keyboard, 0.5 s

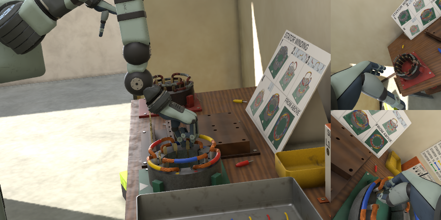R 8 484 1207, 4 100 2, 98 -4 -19, 2, tips 12 28 104, 13 48 106, 5 37 61, -8 34 54. L -208 277 1792, 1 100 0, -93 1 -37, 81, tips 13 10 103, 18 -89 104, 3 -89 105, -11 -90 102. Base. Camera 574, -3 31 95, 99 10 0

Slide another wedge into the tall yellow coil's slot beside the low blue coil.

R> a5 r44 w5 q5 z7 thumb 0 -4 0 index -1 6 0
